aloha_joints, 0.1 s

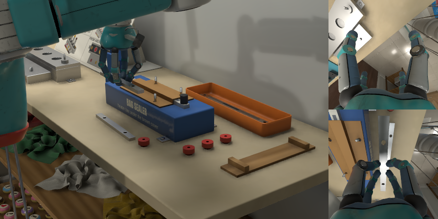R joints 96 42 -81 108 -82 81 135, 401 -85 118, -1 0 -100, -64 77 1, 20, tips 0 -17 123, 17 0 122, 0 17 123, -17 0 122. L joints 72 91 -52 130 -73 93 -32, 339 336 189, 0 0 -100, 0 -100 0, 126, tips 0 73 123, 73 0 123, 0 -73 123, -73 0 123. Torso joints 383. Camera -275 -1090 495, 58 73 -35, 78 -63 -2
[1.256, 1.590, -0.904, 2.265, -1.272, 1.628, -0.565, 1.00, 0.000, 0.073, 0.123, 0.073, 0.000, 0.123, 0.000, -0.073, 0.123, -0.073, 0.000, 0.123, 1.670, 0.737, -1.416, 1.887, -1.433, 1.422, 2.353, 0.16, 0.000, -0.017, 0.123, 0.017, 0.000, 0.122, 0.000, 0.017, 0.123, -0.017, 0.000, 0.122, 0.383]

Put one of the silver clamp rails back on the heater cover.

[1.260, 1.593, -0.901, 2.265, -1.266, 1.632, -0.565, 1.00, 0.000, 0.073, 0.123, 0.073, 0.000, 0.123, 0.000, -0.073, 0.123, -0.073, 0.000, 0.123, 1.664, 0.702, -1.414, 1.671, -1.421, 1.449, 2.162, 0.04, 0.000, -0.004, 0.116, -0.001, 0.000, 0.113, 0.000, -0.001, 0.113, 0.000, 0.000, 0.113, 0.382]
